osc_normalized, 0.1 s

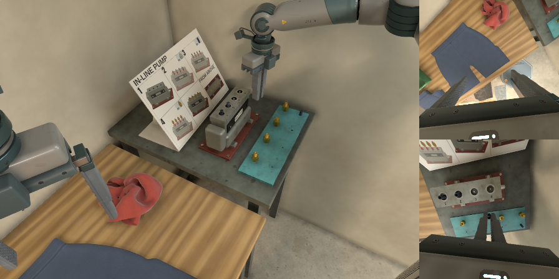R 744 -174 169, -1 0 -100, 21 -98 0, 10. L 411 437 394, 0 0 -100, 0 -100 0, 128. Base. Camera 150 325 752, 62 -31 -72, -50 -87 -5

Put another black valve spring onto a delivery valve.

[0.062, 0.079, 0.020, 0.002, 0.000, -0.009, 1.00, -0.001, 0.002, 0.000, 0.000, 0.000, 0.000, -1.00, 0.000, 0.000, 0.000]
